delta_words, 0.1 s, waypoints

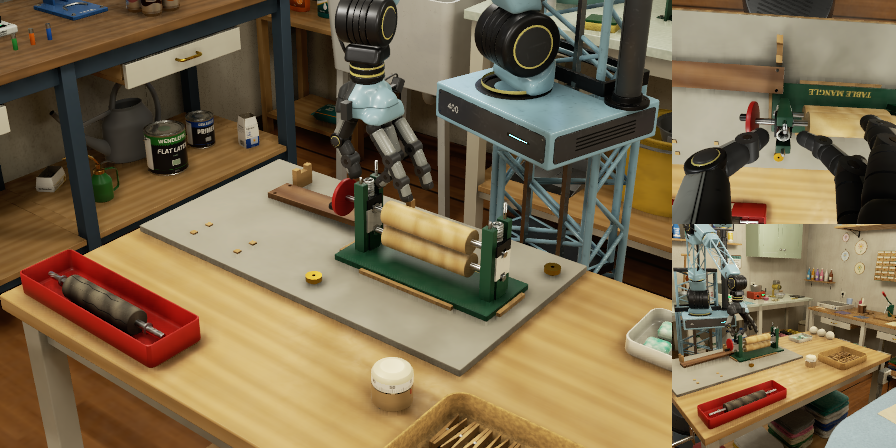R 40 761 1621, 1 100 0, 76 0 -65, 36, tips 0 -32 175, 30 105 171, 0 27 178, -30 105 171. Base. Camera 936, -1 47 88, 100 2 0

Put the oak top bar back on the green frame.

R up 18 tipaway 0 close 1t500501500i500518488m500501500r500518487 B500500500
